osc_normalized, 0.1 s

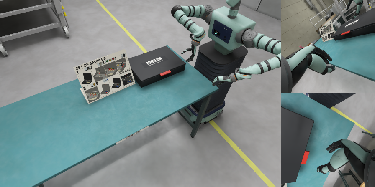R 453 8 222, 81 -23 -53, -36 52 -77, 59, tips 12 3 105, 17 75 106, 4 75 105. L 428 332 182, 14 -26 -96, -81 52 -26, 16, tips 13 -25 104, 18 -54 105, 3 -54 105. Base. Camera 1387 892 1180, -34 -57 -75, -86 51 0

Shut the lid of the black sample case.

[-0.014, -0.008, 0.024, 0.010, 0.005, -0.001, -0.50, 0.000, 0.000, 0.000, 0.000, 0.000, 0.000, 0.000, 0.000, 0.000, 0.000, 0.000, 0.000, 0.000, 0.000, 0.000, 0.61, 0.000, 0.000, 0.000, 0.000, 0.000, 0.000, 0.000, 0.000, 0.000, 0.000, 0.000, 0.000]
